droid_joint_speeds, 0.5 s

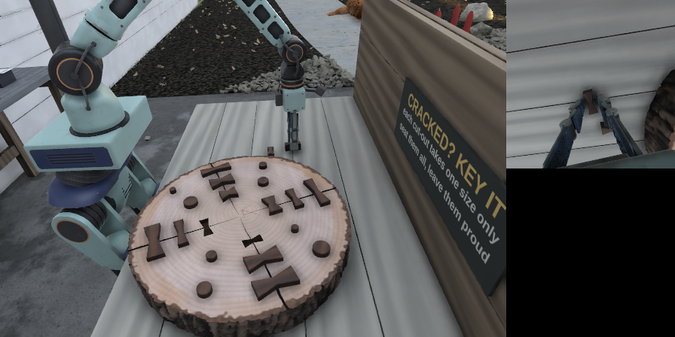R joints -22 48 -7 95 8 38 4, 537 153 36, 0 0 -100, 11 -99 0, 31. Torso joints 400. Base. Camera 501 -721 574, -9 80 -59, 100 5 -8

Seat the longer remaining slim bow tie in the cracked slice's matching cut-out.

[0.00, 0.01, 0.00, 0.00, 0.00, -0.01, 0.00, 1.00, 0.000, 0.000, 0.000, 0.000]
